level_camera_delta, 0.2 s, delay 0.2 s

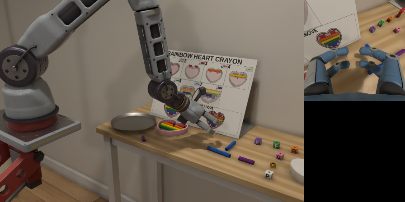R 202 470 1042, 71 65 28, 38 -1 -93, 22, tips 18 -20 131, 18 19 131, -18 19 131, -18 -19 130. Base. Camera 535, -1 33 94, 100 3 0

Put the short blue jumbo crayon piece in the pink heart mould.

R535504473503464496499i500500500m500500500r500500500 B500500500
